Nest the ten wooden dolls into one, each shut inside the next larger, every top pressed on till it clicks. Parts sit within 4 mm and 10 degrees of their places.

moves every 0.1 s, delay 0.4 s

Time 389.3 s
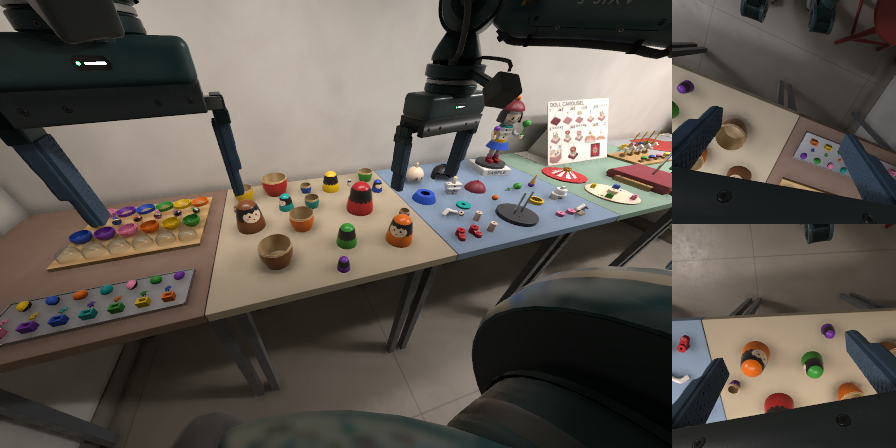C538 R538544337500600499411499454110e601497297 L460530298500600501411500455110e406490247 E473538

hold
B503498499
B509494496
B519488493
B528482490
B537477487
B543473484
B549468481
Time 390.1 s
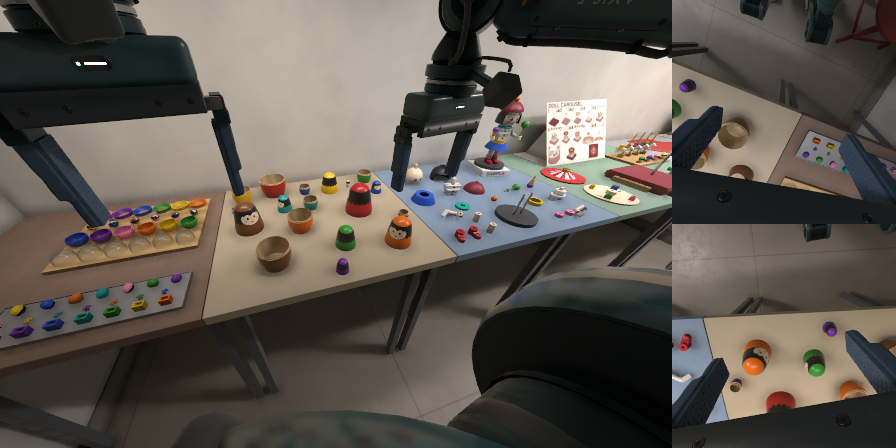C538 R538544337500600499411500454110e600497296 L460530298500600501411500455110e406490247 E473538

B553466480
B556464479
B556464479
B555464479
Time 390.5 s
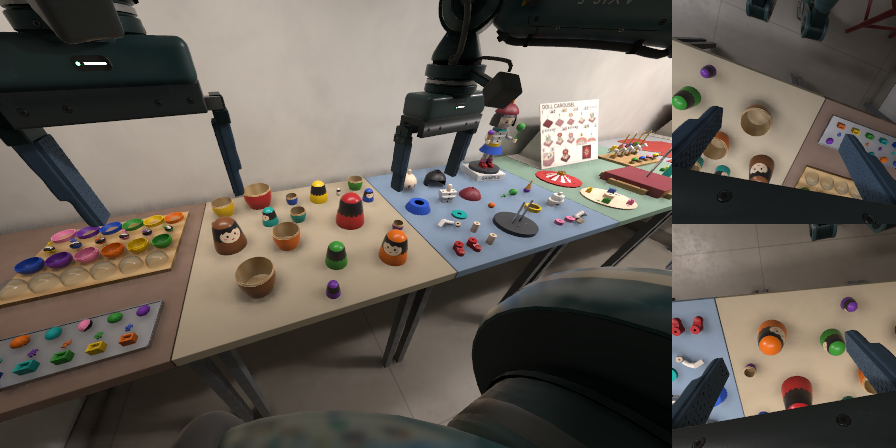C538 R538544337500600499411500454110e601497297 L460530298500600501411500455110e406490248 E473538

B553466480
B549468481
B542472484
B537476486
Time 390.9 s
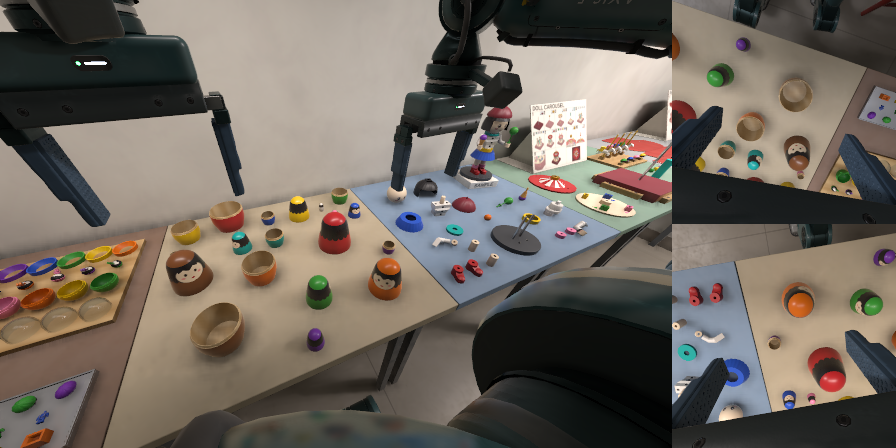C538 R538544337500600499411499454110e600497294 L460530298500600501411500455110e405490243 E473538

B529482489
B520488492
B510494496
hold
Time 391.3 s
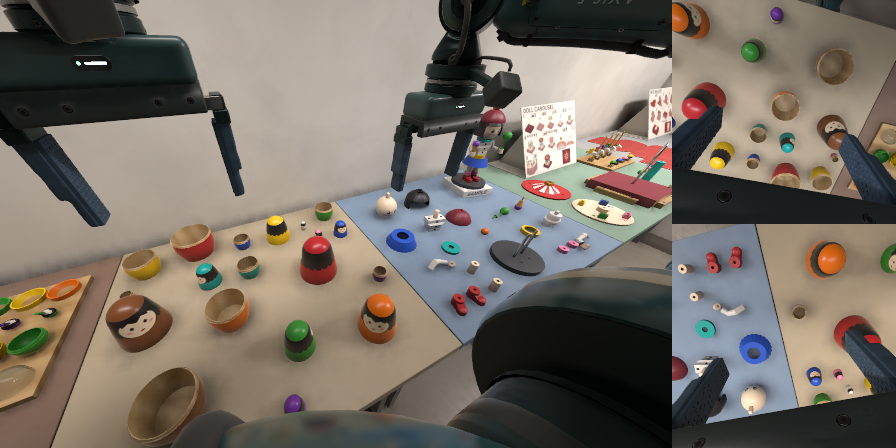C538 R538544337500600499411499454110e601497297 L460530298500600501411500455110e406490247 E473538

hold
hold
hold
hold
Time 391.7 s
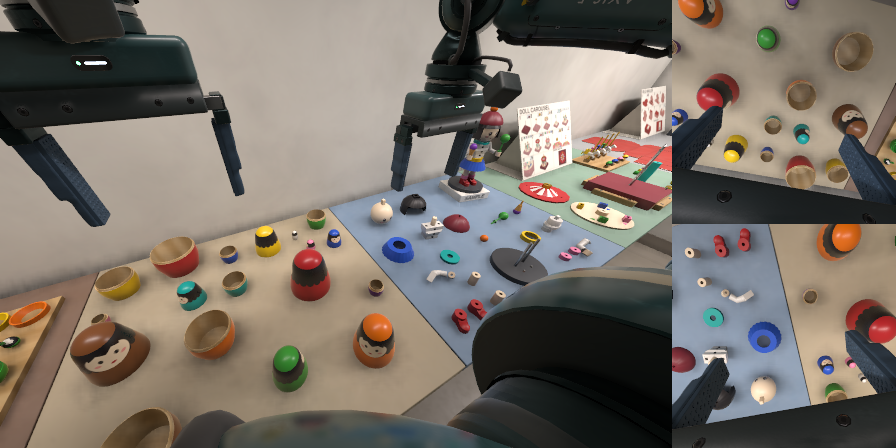C538 R538544337500600499411499454110e601497297 L460530298500600501411500455110e406490247 E473538

E509499
E532498
E563496
E587495
E591495
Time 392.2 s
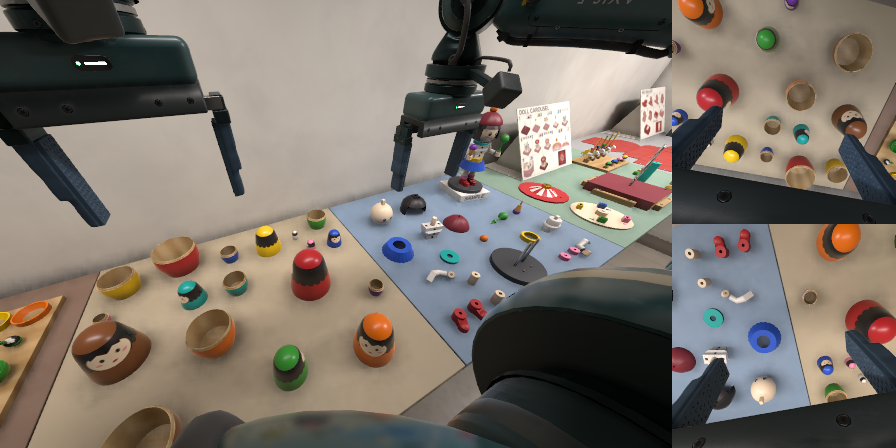C538 R538544337500600499411499454110e601497297 L460530298500600501411500455110e406490248 E473538

E573496
hold
hold
hold
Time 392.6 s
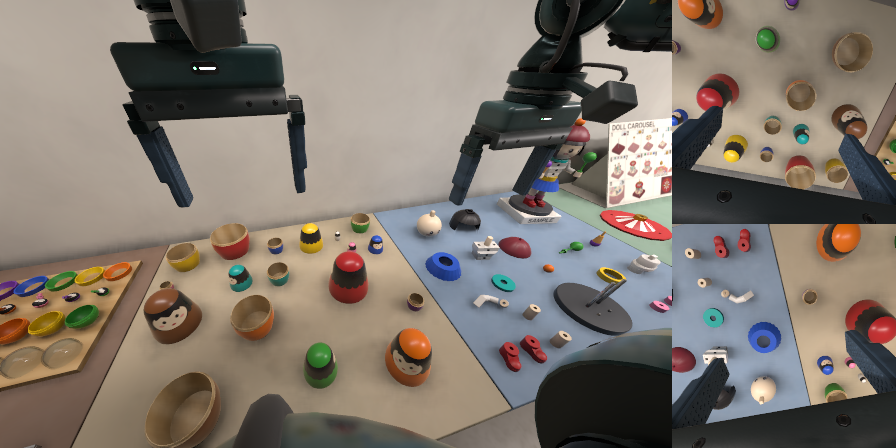C537 R569544320500600499401499484110e617497262 L483531307500600501401500485110e416490276 E491536

hold
hold
hold
hold
